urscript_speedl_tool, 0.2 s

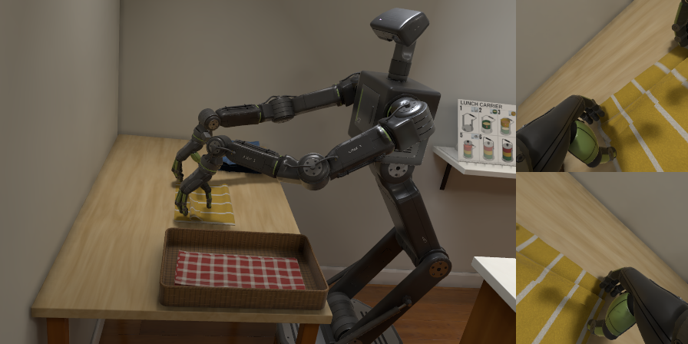R -158 677 1544, 26 96 4, -96 27 -12, 61, tips 15 8 124, 21 85 125, 4 84 125, -13 81 122, -28 83 110. L -107 678 1309, 26 97 3, 96 -26 13, 59, tips 15 -9 124, 21 -84 125, 4 -83 126, -13 -83 122, -29 -83 110. Base. Camera 722, 5 38 93, 99 -13 0

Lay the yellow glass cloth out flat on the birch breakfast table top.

speedl(in_tool([-0.001, 0.005, -0.007, -0.03, -0.01, 0.00]), a=5) # right
rq_move(92) # right
set_thumb([0.000, 0.000, 0.000]) # right
set_index([0.000, 0.000, 0.000]) # right
set_middle([0.000, 0.000, 0.000]) # right
set_ring([-0.001, 0.008, -0.002]) # right
set_little([0.002, 0.009, -0.001]) # right
speedl(in_tool([0.002, -0.007, -0.007, 0.02, 0.00, 0.00]), a=5) # left
rq_move(94) # left
set_thumb([0.000, 0.000, 0.000]) # left
set_index([0.000, 0.000, 0.000]) # left
set_middle([0.002, -0.005, -0.001]) # left
set_ring([0.004, -0.006, -0.003]) # left
set_little([0.002, -0.009, -0.001]) # left
set_base([0.000, 0.000, 0.00])
